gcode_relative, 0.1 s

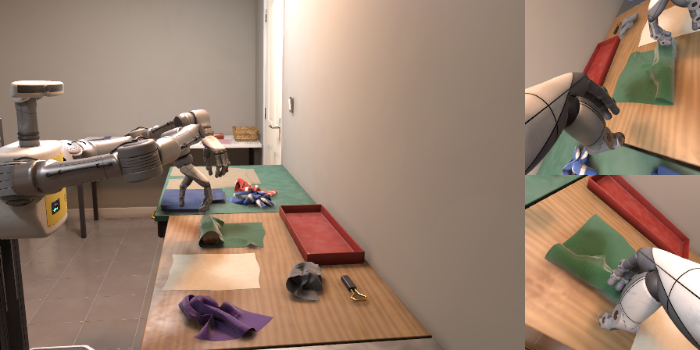R 569 -5 121, -26 0 -97, 97 3 -26, 49, tips 13 18 134, 25 83 135, 6 83 135, -11 83 131. L 651 263 176, 1 0 -100, -65 76 0, 31, tips 15 -27 134, 25 -74 135, 7 -74 135, -11 -74 131. Base. Camera 631 -1625 571, 11 97 -21, 99 -11 1

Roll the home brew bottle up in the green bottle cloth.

T1 G91 G1 X0.0 Y0.0 Z0.0 A0.0 B0.0 C0.0 S48.8
M100 (base) -6.4 0.0 0.0
